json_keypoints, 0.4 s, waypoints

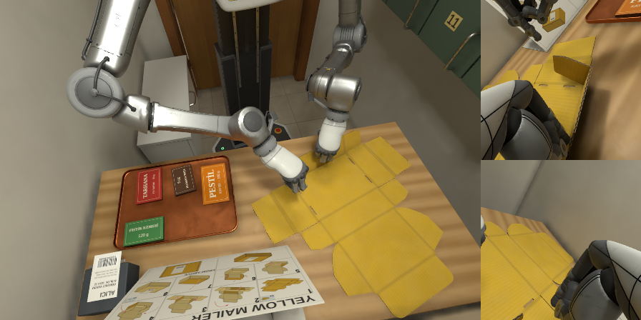R 562 -75 129, 19 16 -97, 85 47 24, 0, tips 22 47 87, 19 51 134, 7 47 80, -11 43 72. L 461 70 59, -11 8 -99, -80 58 13, 0, tips 22 -48 87, 18 -56 136, 6 -47 81, -11 -43 71. Base. Camera 807 -281 751, -52 11 -85, 32 94 -7
{"right": {"points": [539.8, -94.1, 245.3, 553.6, -79.2, 126.6, 570.6, -69.8, 131.4], "thumb": [22.4, 47.4, 86.8], "index": [18.8, 51.3, 134.0], "middle": [6.5, 47.2, 80.5], "ring": [-10.9, 43.0, 71.6]}, "left": {"points": [473.4, 60.0, 177.6, 452.6, 75.7, 60.1, 468.7, 64.1, 57.4], "thumb": [22.5, -47.7, 86.7], "index": [18.0, -55.7, 135.7], "middle": [6.2, -46.7, 80.8], "ring": [-11.1, -43.4, 71.4]}, "base": [0.0, 0.0, 0.000]}

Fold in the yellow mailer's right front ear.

{"right": {"points": [553.4, -107.2, 240.3, 568.7, -88.9, 122.3, 585.6, -79.5, 127.6], "thumb": [22.2, 48.0, 87.4], "index": [18.8, 51.4, 134.0], "middle": [6.2, 46.9, 80.0], "ring": [-10.9, 43.0, 71.5]}, "left": {"points": [478.0, 73.2, 219.3, 465.1, 81.8, 99.9, 481.9, 71.1, 99.0], "thumb": [22.4, -47.9, 86.8], "index": [19.0, -51.8, 134.5], "ring": [-11.1, -43.3, 71.9]}, "base": [0.1, -0.2, 0.000]}
